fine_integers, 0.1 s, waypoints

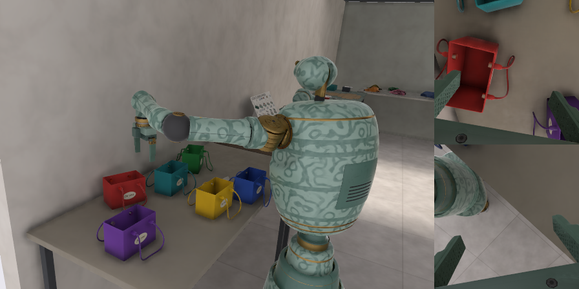R 370 -182 227, 1 16 -99, 100 -9 0, 110. L 446 544 225, 1 -1 -100, -99 -14 -1, 110. Base. Camera -738 973 688, 80 -52 -31, -53 -85 6
36993,-18204,22658,-22385,-20348,-1803,10965,44580,54378,22544,23705,-20578,179,10991,0,0,0

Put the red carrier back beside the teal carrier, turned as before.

done
